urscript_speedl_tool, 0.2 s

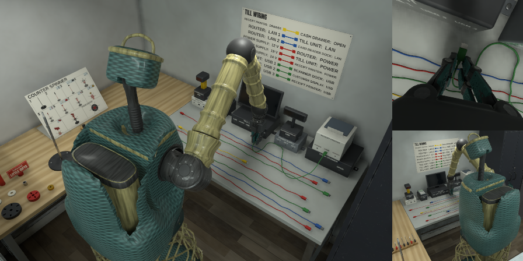R 316 1270 1392, 4 100 3, 77 -1 -63, 15. Base. Camera 1314, -2 65 76, 100 3 0

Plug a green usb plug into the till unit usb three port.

speedl(in_tool([0.001, -0.005, 0.000, 0.00, 0.00, 0.00]), a=5)
rq_move(237)
set_base([0.000, 0.000, 0.00])
